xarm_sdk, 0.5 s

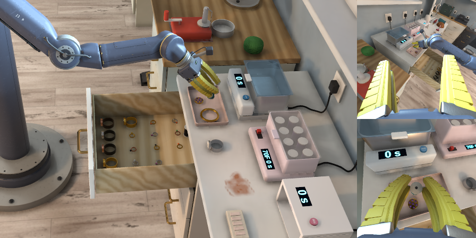R 886 -216 247, 75 -6 -66, -8 -100 0, 27. L 632 103 492, 59 -72 -38, -63 -70 34, 110. Camera 776 -1660 1478, 0 72 -70, 99 8 8
right.set_servo_cartesian([886.2, -215.7, 246.6, -179.7, -48.4, -4.9])
right.set_gripper_position(209)
left.set_servo_cartesian([632.1, 102.5, 492.1, 138.4, -59.3, -4.7])
left.set_gripper_position(849)

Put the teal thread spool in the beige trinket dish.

right.set_servo_cartesian([901.3, -216.1, 219.9, -180.0, -47.7, -4.6])
right.set_gripper_position(176)
left.set_servo_cartesian([632.0, 102.6, 492.3, 138.3, -59.3, -4.7])
left.set_gripper_position(850)
